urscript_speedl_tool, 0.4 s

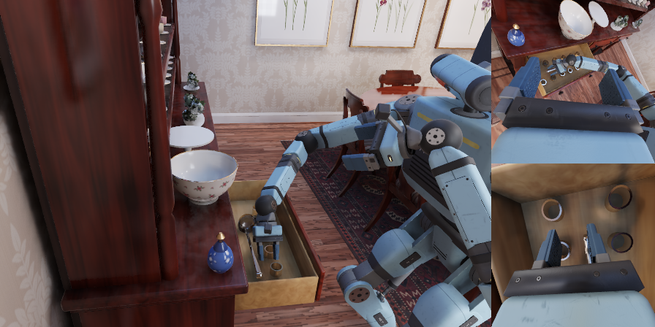R 112 826 915, 8 79 -61, -99 -2 -15, 41. L 268 322 730, -74 39 55, 43 -36 83, 94. Camera 931, 2 46 89, 100 -4 0

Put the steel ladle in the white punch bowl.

speedl(in_tool([0.000, 0.045, 0.002, 0.00, 0.00, 0.00]), a=5) # right
rq_move(142) # right
speedl(in_tool([0.000, 0.000, 0.000, 0.00, 0.00, 0.00]), a=5) # left
rq_move(0) # left
